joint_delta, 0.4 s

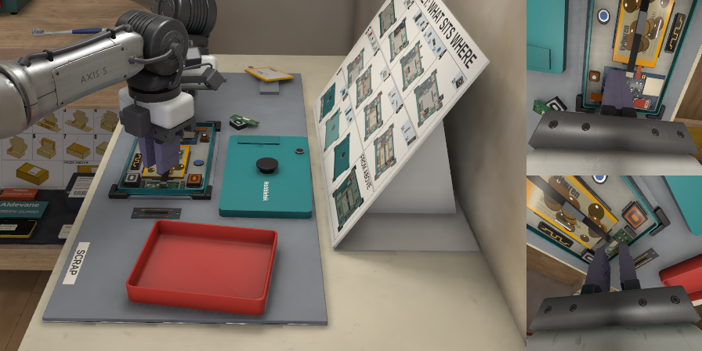R joints 87 5 -90 69 88 -89 1, 583 47 59, 0 0 -100, 90 -44 0, 16. L joints 80 45 -84 92 99 -68 -38, 582 193 46, 7 -43 -90, -99 -16 0, 0. Torso joints 279. Base. Camera 850 -690 518, -13 84 -53, 99 16 1

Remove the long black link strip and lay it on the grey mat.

R502444490450506507224500 L500500500500500500500501 B500500500
